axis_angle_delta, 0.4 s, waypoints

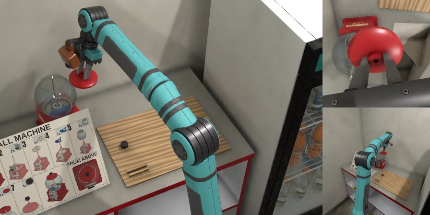R 708 267 303, -6 26 -96, -92 -38 -5, 27. Base. Camera -682 507 1569, 65 -25 -72, -35 -94 2

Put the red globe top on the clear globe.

position: 5.1 10.3 1.8; rotation: -0.86 0.25 0.45 4.6; gripper: 0.0
base: 0.0 0.0 0.0
